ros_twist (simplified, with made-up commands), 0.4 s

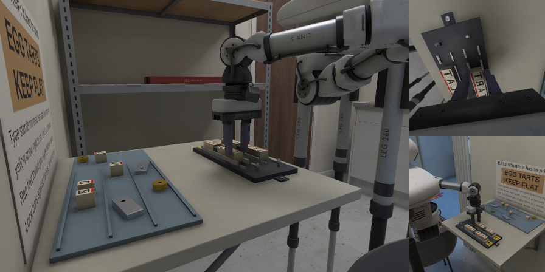R 578 42 47, 0 0 -100, 100 0 0, 35. Base. Camera 913 515 194, -45 -87 -20, -88 47 -2

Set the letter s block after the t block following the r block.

twist: {linear: {x: 0.071, y: -0.045, z: 0.036}, angular: {x: 0.00, y: 0.00, z: 0.00}}
gripper: {position: 0.035}
cmd_vel: {linear: {x: 0.000, y: 0.000}, angular: {z: 0.000}}
